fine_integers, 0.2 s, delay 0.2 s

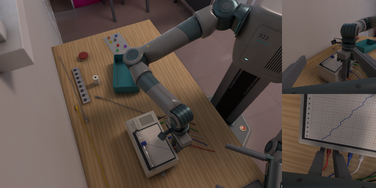R 567 -138 51, 7 12 -99, -52 -84 -14, 22. L 616 32 287, 17 -97 -16, -98 -18 6, 128. Base. Camera 892 -102 948, -44 -32 -84, -57 82 -1
56661,-13806,5096,-28908,8123,-561,2164,61615,3167,28724,14925,-11794,12045,12800,0,0,0

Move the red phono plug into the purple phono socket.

55985,-13347,5091,-28918,8128,-558,0,61628,3160,28718,14917,-11795,12055,12800,-3,19,3
